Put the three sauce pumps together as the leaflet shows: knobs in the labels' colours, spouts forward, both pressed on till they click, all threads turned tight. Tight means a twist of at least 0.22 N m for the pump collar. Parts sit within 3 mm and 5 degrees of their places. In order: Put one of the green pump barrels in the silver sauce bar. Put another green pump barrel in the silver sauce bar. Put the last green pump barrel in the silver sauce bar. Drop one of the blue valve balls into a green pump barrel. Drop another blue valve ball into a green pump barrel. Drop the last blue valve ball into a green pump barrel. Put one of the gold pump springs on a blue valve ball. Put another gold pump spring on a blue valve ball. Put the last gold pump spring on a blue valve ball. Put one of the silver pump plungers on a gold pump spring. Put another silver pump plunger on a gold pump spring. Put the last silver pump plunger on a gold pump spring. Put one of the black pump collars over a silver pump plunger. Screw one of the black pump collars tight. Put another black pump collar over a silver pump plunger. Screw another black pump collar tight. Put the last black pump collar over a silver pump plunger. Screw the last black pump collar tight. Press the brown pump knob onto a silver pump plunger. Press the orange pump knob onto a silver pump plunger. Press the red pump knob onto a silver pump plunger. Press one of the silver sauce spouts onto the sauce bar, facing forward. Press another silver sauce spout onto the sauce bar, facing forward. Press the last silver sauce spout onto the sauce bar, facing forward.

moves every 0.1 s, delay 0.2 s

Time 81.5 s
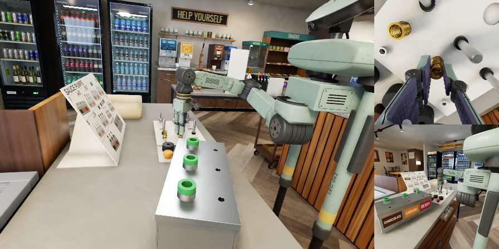C519 R501583474500600500551500586018e583538511

R500490500
hold
hold
hold
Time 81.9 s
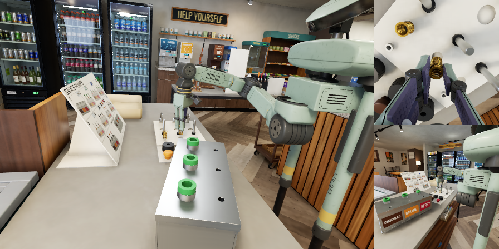C519 R501578474500600500551500586018e582536510

R501495488
R502488474e492488495
R504482461e487482492
R505478453e482480489
R505477450e478480487
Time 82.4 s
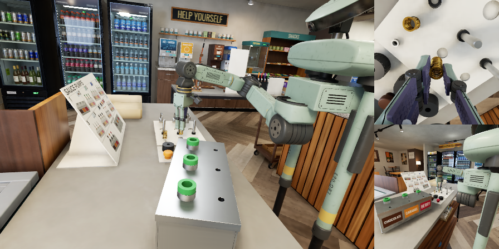C519 R502575467500600500551500586018e579532508

R505477449e477479485
R505477449e476478483
R505476449e476477481
R505477450e476478478
